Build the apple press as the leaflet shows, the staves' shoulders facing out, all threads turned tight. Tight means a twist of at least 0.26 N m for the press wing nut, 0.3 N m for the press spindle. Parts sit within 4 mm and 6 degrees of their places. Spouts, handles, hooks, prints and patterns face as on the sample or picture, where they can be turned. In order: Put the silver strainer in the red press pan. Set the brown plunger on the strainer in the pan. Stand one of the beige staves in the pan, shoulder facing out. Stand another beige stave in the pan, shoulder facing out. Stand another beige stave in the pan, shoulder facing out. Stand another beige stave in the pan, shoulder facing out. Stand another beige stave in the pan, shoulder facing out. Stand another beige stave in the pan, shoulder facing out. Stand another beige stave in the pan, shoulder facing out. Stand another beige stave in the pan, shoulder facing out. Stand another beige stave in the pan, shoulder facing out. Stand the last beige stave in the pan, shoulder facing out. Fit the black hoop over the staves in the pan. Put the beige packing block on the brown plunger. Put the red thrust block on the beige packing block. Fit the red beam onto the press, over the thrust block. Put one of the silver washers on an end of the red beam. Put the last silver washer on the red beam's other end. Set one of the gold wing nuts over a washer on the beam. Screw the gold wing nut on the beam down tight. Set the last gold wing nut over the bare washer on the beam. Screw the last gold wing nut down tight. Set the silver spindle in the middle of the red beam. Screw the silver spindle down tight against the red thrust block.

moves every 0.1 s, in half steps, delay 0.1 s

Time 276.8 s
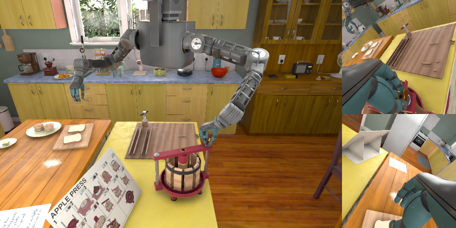C526 R356623561500600500486500401036t515522624i524572626m506572625r490540566e386587669 L546644471499600502573502432009t515466624i524441625m506443625r490456556e607555516

L501502502500562497500
L501502502500564497500
L501504502502560499500t501487496i499508497m500505498
L500502500500538500500t500496499i500503499m500502499
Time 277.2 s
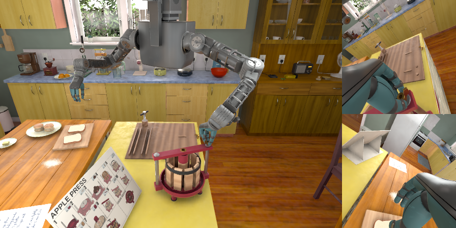C526 R356623560500600500486500401036t515522624i524572626m506572625r490540566e386587669 L545644472500600502536502407009t516466625i524441625m506443625r490456556e601565513

Lt500501500i500499500m500499500
Lt500503500i499497500m500497500
Lt500505500i500495500m500495500
Lt500516499i501483500m500482500r500502504
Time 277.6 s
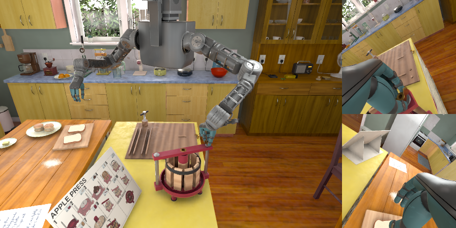C526 R356623561500600500486500401036t515522624i524572626m506572625r490540566e386587669 L545645472500600502525502403015t515469625i524438625m506441625r490456556e599568512

L500500500t500513499i500487500r500503506
Lt500509500m500489501r500503507
Lt500502500r500501506
Lr500500504
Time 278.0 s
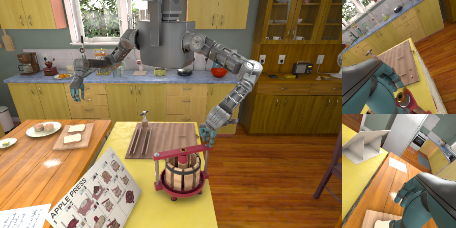C526 R356623561500600500486500401036t515522624i524572626m506572625r490540566e386587669 L546645472500600502525502403043t515482624i524424625m506424625r490460562e598568512

Lm501501500
L500492500r500500501
L497484503
L481488511500490500500
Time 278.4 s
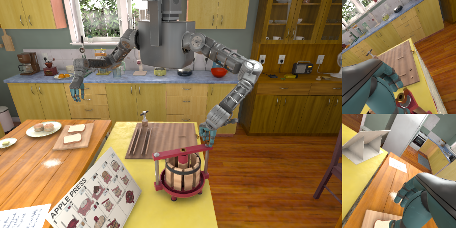C526 R356623561500600500486500401036t515522624i524572626m506572625r490540566e386587669 L545643472500600502525501403043t515482624i524424625m507424626r490460565e599568512

L463496521502480499500
L462500529500476500500
L472500532500474500500
L490500532500474500500t499499500
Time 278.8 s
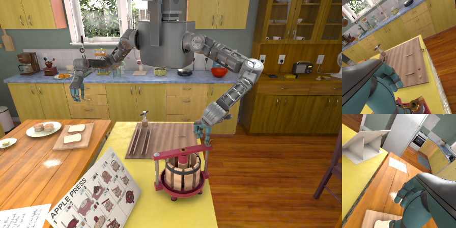C526 R356622560500600500486500401036t515522624i524572626m506572625r490540566e386587669 L539642476501600502539501408044t516484624i524424625m507424626r490460566e600567513

L503502531501474502500
L521502524501474502500
L530500511500474500500t502497500
L533500493500476500500
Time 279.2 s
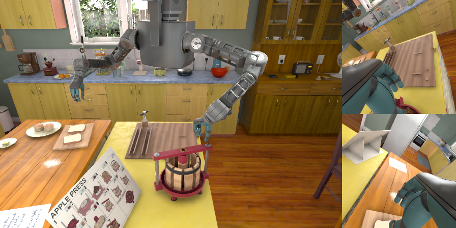C526 R356622561500600500486500401036t515522624i524572626m506572625r490540566e386587669 L540643482500600502556502417043t512483624i524424625m507424626r490460566e605558516

L532500479500476500500t504499501
L520502465498474501500
L505502456498474501500t502503501
L486500459500474500500t500504500
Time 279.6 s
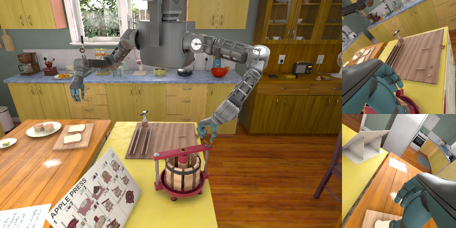C526 R356623561500600500486500401036t515522624i524572626m506572625r490540566e386587669 L545643477500600502570502429040t517479625i524424625m507424626r490460566e608551517

L472500466500474500500
L462500480500474500500
L461500494498476501500t498501500
L465500511498476501500t497500500
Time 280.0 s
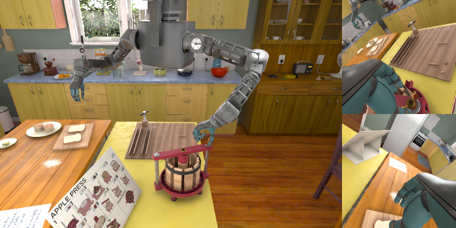C526 R356623561500600500486500401036t515522624i524572626m506572625r490540566e386587669 L539643471499600502583502444045t517484625i524424625m507424626r490460566e606556516

L474500525500476500500
L489502530500474500500t498497499
L505502530500474500500
L522502523500476500500t502497499
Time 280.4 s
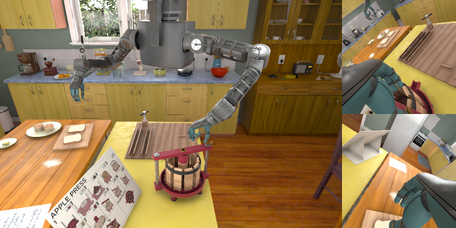C526 R356622560500600500486500401036t515522624i524572626m506572625r490540566e386587669 L535643476499600501592501460044t512484624i524424625m507424626r490460566e608550517

L532500513500476500500t503498500
L539500496500474500500t504500501
L539502481500474500500t505503501
L526502465500474500500t503505501
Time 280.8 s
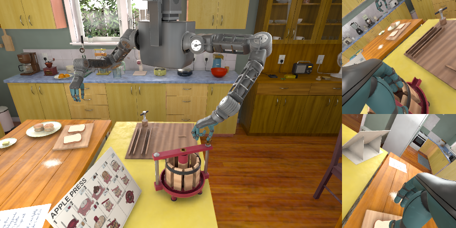C526 R356623561500600500486500401036t515522624i524572626m506572625r490540566e386587669 L541643477499600502598501478039t515478624i524424625m507424626r490460566e609537517

L511500457500474500500t501504501
L492500457498474501500t499504500
L479500463498476501500
L467500476500476500500t497501500
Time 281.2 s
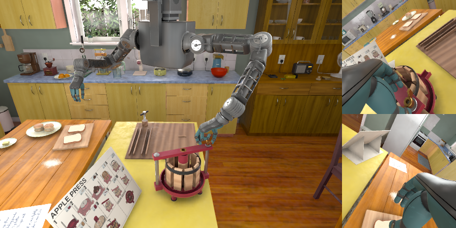C526 R356623561500600500486500401036t515522624i524572626m506572625r490540566e386587669 L542643469498600501600502497044t518484625i524424625m507424626r490460566e609537518

L464502491500476500500t497499500
L468500509500474500500
L474500522500474500500t498496500
L490502529497476500500t500495500
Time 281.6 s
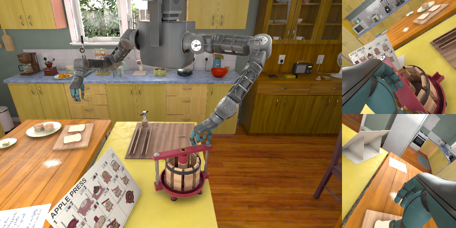C526 R356623560500600500486500401036t515522624i524572626m506572625r490540566e386587669 L535643468499600501599501516046t513486625i524424625m507424626r490460566e609539517

L507502533500476500500
L522500526500474500500t503497500
L534502516500474500500t504500500
L541502499500474500500t504503500
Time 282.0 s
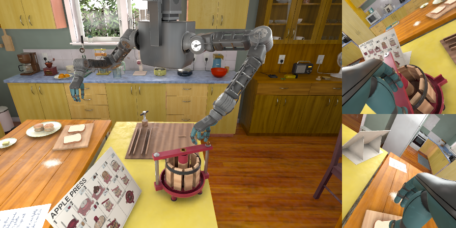C526 R356622560500600500486500401036t515522624i524572626m506572625r490540566e386587669 L537643473498600500594502534038t513477624i524424625m507424626r490460566e608530517

L543502482500474500500t503505501
L530502467500474500500t501505500
L518500459500476500500t499504500
L503500461499478498500t497503500
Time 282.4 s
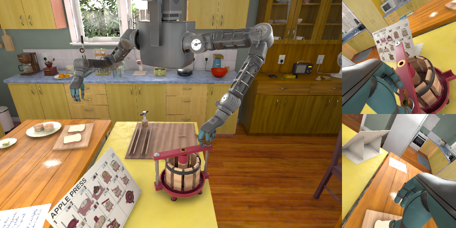C526 R356623561500600500486500401036t515522624i524572626m506572625r490540566e386587669 L544643469498600500586501552043t518482624i524424625m507424626r490460566e609527519

L489498465499478498500
L477498475500478500500t497500500
L467500486498478501500t498498500
L464502501498476501500t498497500e443466448
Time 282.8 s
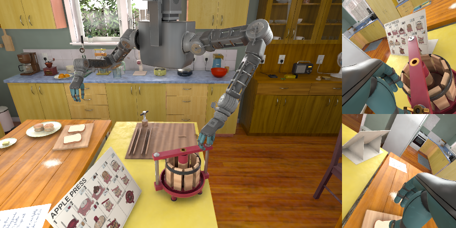C526 R356623560500600500486500401036t515522624i524572626m506572625r490540566e386587669 L542643462499600500576501565046t515486625i524424625m507424626r490460566e603522512

L470502517500474500500t500496500e437462451
L485502529500474500500t501496500e445466463
L500502534500476500500t503497500e464474478
L519502531500476500500e485482494
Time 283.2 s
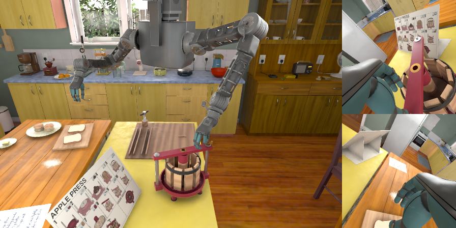C526 R356623560500600500486500401036t515522624i524572626m506572625r490540566e386587669 L537643466499600499562502578042t512482624i524424625m507424626r490460566e590515502

L535502526500474500500t504500500
L542502512500474500500t503502500
L545500494500474500500t500503500
L539500478500474500500t499503500
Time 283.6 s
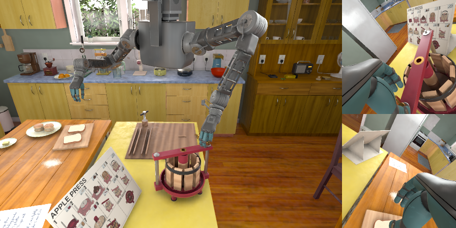C526 R356623561500600500486500401036t515522624i524572626m506572625r490540566e386587669 L543644470499600499546502589040t518480624i524424625m507424626r490460566e589513502

L528498466500476500500t497503500e478490487
L514500470500482500500e469490479
L504500483t497500500e481494487
Lt498498500e495498497
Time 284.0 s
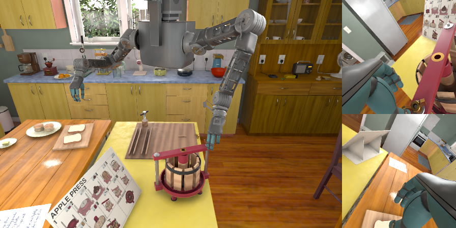C526 R356622560500600500486500401036t515522624i524572626m506572625r490540566e386586669 L549644464498600499532501595045t516485624i524424625m507424626r490460566e586511500

hold
hold
L494498492t499497500
L482500481e468496480
L470500480t500497500e457494474
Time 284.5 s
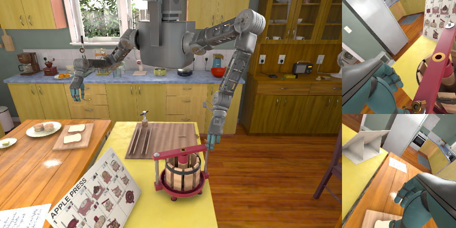C526 R356623561500600500486500401036t515522624i524572626m506572625r490540566e386587669 L548644463499600499532501595045t514484624i524424625m507424626r490460566e585511499

L464500488t501497500
L464500504t502497500
L469502519
L480500530t503498500e479498491
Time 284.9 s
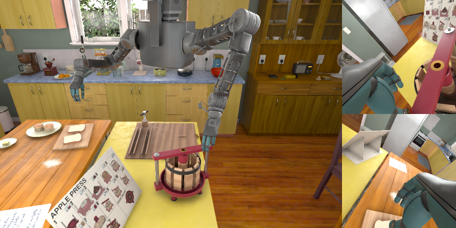C526 R356623560500600500486500401036t515522624i524572626m506572625r490540566e386587669 L542644461499600499532501595043t513482624i524424625m507424626r490460566e577510495

L493502538t503499500e490498495
L508502535t503501500e508500504
L525502529t502502500
L534502516t501503500
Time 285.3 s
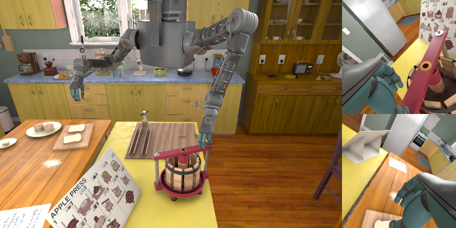C526 R356622560500600500486500401036t515522624i524572626m506572625r490540566e386586669 L540644468499600499532502595039t516478624i524424625m507424626r490460566e576510494

L538500502t500504500
L530500495t498505500
Lt495505500
Lt492505500
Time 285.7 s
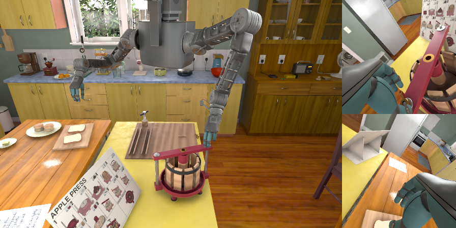C526 R356622561500600500486500401036t515522624i524572626m506572625r490540566e386586669 L546644470498600499532502595040t522479624i524424625m507424626r490460566e580510497

L506500498t491505500
Lt490503500i500501500m500502499
L506500498499496498500t493491500i500510500m500506499
L506500500500490497500m500505500
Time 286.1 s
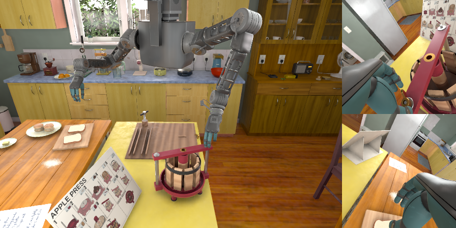C526 R356622561500600500486500401036t515522624i524572626m506572625r490540566e386586669 L546644470498600499532501595042t521482624i524424625m507425625r490460566e581510497

L506500500500484497500t495494500i500505500m500504500e474496488
L506498498499480498500t495496500m500504500e445490475
L506498498499478498500t495495500m500505500e380484454
L502500499500480500500e352488452
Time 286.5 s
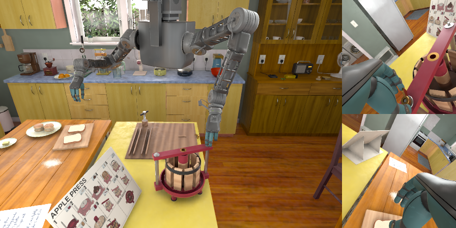C526 R356623561500600500486500401036t515522624i524572626m506572625r490540566e386587669 L547644470499600499521501598030t520477625i524432625m507431625r490460566e574509494

L500500500498488501500t495493498i499505499m500502499e397498471
Lt497486496i499509498m499504498r500500497
L503500497500498500500t498482495i499509498m499506498
Lr500500497
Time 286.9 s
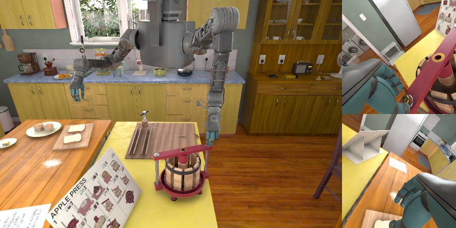C526 R356623561500600500486500401036t515522624i524572626m506572625r490540566e386587669 L547644471499600499511501599023t519473624i523436625m506436624r490460565e554507488

Li500506499r500500497
L499498493t497489497i500504499m501500500
Lt496494499i500502500m500497501r500500497
L499498493499504498500t496496499i500501500m500496501r500499497e510500502
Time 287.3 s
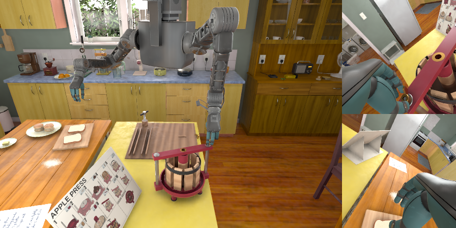C526 R356623561500600500486500401036t515522624i524572626m506572625r490540566e386587669 L547644471499600500510500599016t519471624i523438625m506441623r490460561e554507488

L499498496499506498500t496498499i500499500m500496501e517500504
L500500497499506498500t496498499r500499500e522500505
L499500498500506500500t496498499m500498501r500500502e522500505
L499500498500506500500r500500503e519500504
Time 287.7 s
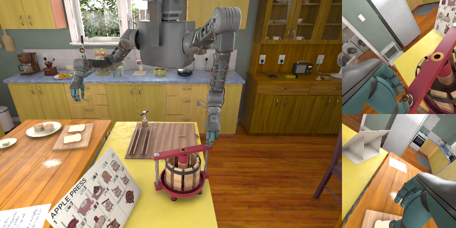C526 R356623561500600500486500401036t515522624i524572626m506572625r490540566e386587669 L547644471500600499513501599021t519472624i523437625m506436624r490459558e557507488

L499500498499516498500t496495499i500501500m500501500e537500510
L500500497499540498500t496493498i500502499m500502499r500500499e577500526
L500500494500558500500t496491498i500503499m500503499r500499497e606504542
L500500494500564500500t496492499e592506540
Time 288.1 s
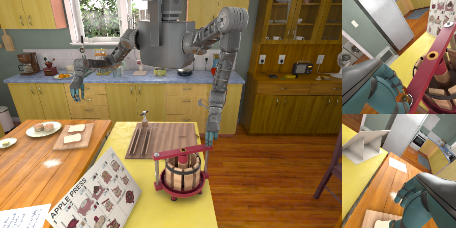C526 R356623561500600500486500401036t515522624i524572626m506572625r490540566e386587669 L547644471500600499527501596020t519472624i523437625m506436624r490459560e567507491

L500500494500564500500t495492498r500499498
L499500496502562499500t496491498m500501500r500499498
L500500497502552499500t494494499i501501500m500500501e568518540
L502500496500530500500t493496499m500499501r500501500
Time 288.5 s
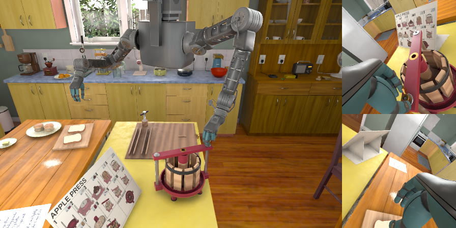C526 R356623561500600500486500401036t515522624i524572626m506572625r490540566e386587669 L547644471500600499567500574019t522472624i523436625m506438624r490457557e583509499

Lt492497499i501501500m500498501r500501502
Lr500501503
L500500500500494500500t490498500i501501500m500498500r500501503
L500500500500474500500r500501503e466490479
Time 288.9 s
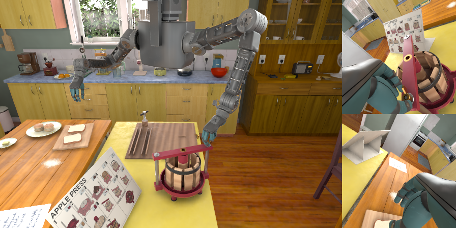C526 R356623561500600500486500401036t515522624i524572626m506572625r490540566e386587669 L547644470500600499576501565021t525472624i523435625m506437625r490458558e589511503

L500500500500454500500i501500500r500501503
L503500500500446500500t492498499
L506502500499450498500t494498499i500502500r500500502
L504502499499470498500t495500500i500499501m500499501r500500504
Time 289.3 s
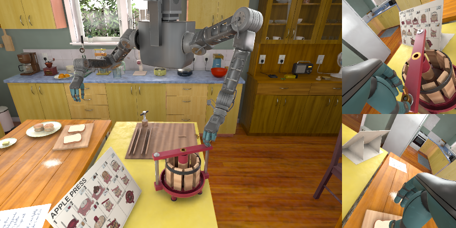C526 R356623561500600500486500401036t515522624i524572626m506572625r490540566e386587669 L547644471499600500554500584021t519472625i524436625m506436625r490459562e581508498

Li500499500
Lt495500500
Lt495499500
L502498499t494499499
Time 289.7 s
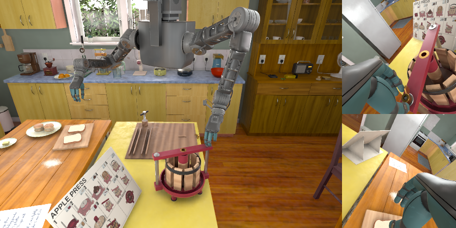C526 R356622561500600500486500401036t515522624i524572626m506572625r490540566e386587669 L547644471500600499542501591023t517473625i524435625m506434626r490459566e577508496

L500492500
L499486498t494503499i500496500m500496499
L499474498
L499466498t497502499m500497500
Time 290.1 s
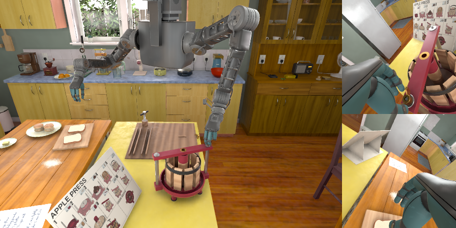C526 R356623561500600500486500401036t515522624i524572626m506572625r490540566e386587669 L547642471500600499542501591028t514476624i524433625m506433625r490459566e577507496

L499468498
L498480501t502500500i500499500
Lt503499501
L501498502
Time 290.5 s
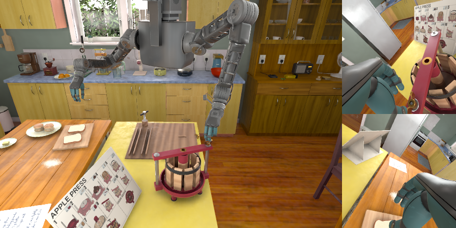C526 R356623561500600500486500401036t515522624i524572626m506572625r490540566e386587669 L547636471500600499542501591031t513477624i524431625m506431625r490459566e576501499

hold
Lt501500500
hold
Lt500506501i499493502m500506497
Lt500517502i497480503m499518483
Lt500528500i496471500m499525463
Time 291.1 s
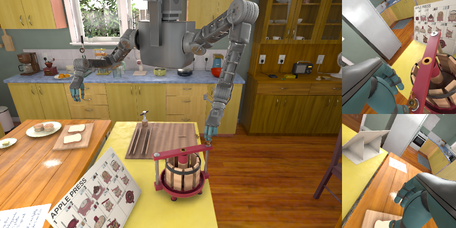C526 R356623561500600500486500401036t515522624i524572626m506572625r490540566e386587669 L547636471500600499542500591032t515477625i523429626m506432625r490459566e576501499

Lt501529497i495474496m500518460
Li494485496m501506473
Lt500510498m501501489
Lm501500494
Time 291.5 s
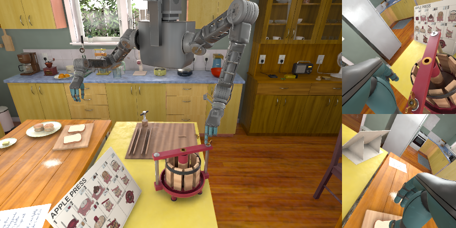C526 R356623561500600500486500401036t515522624i524572626m506572625r490540566e386587669 L547636471500600499542500591066t515509624i517399625m506457581r490459566e576501499

Lm500500495
hold
L498498504t500492501i500508501
L499496517498504501500t500484501i500512501
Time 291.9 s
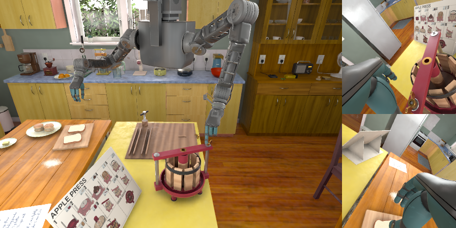C526 R356623561500600500486500401036t515522624i524572626m506572625r490540566e386587669 L547636471500600499542500591071t515512623i515395624m506457574r490459566e576501499

L501494536498508501500t500485501i500512501
L502500564498512501500t500488500i500507499
L501514585498516501500t500487500i500509499e514516498
L502534598498518501500t500486500i500510500
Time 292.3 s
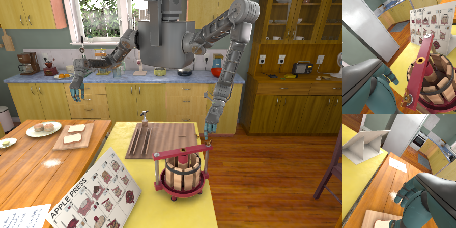C526 R356623560500600500486500401036t515522624i524572626m506572625r490540566e386587669 L547636479500600498547502588047t515495624i515410626m506457574r490459566e578500501

L503550602498520501500t500488500i500512500
L503556600498520501500t500490500i500512500
L503558597498520501500t500492500i500512500
L503560597498518501500t500492500i500510500e580592532
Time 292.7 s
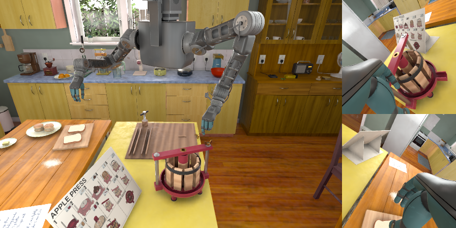C526 R356623561500600500486500401036t515522624i524572626m506572625r490540566e386587669 L547645500498600497559504581025t515480624i515424626m506457574r490459566e585513499

L503562600498518501500t500498499i500505499e597598565
L501562601498520501500t500501500i500502500e592594582
L500562599500520503500t500498499i500504499e574588579
L500560599500520503500t501491498i501510498m500500498r500500498
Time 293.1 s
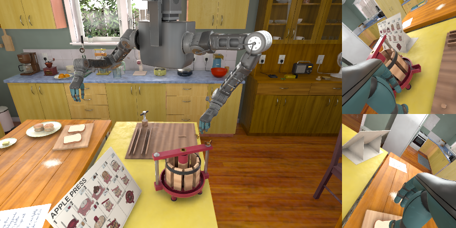C526 R356623561500600500486500401036t515522624i524572626m506572625r490540566e386587669 L548658521497600495570506571015t515475624i515432625m506457574r490459566e604534510

L504560601500520500500t500500501i499500500m500500499r500501500
L504560598500520500500t500500501i499500500m500500501
L504560598500518503500t499503501i499496501r500500501
L502560598500518503500t500499500e515566574
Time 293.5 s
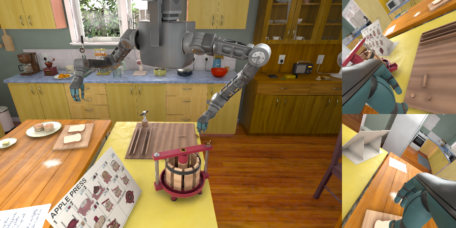C526 R356623561500600500486500401036t515522624i524572626m506572625r490540566e386587669 L548671542495600495580507560011t515473624i515436625m506457573r490460565e614551527

L502558598500520503500
L501558594500520503500
L505558595500518503500
L504556591498518501500
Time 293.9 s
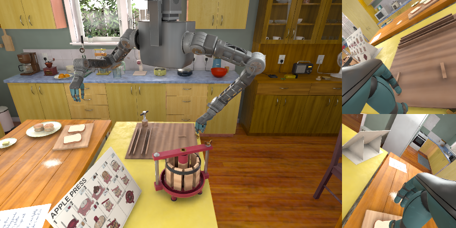C526 R356623560500600500486500401036t515522624i524572626m506572625r490540566e386586669 L549684563492600495587509548011t515472624i515434625m506457574r490460566e616564543

L502548580500516500500
L502534556501510502500
L503520531501506502500t500501500
L500508513
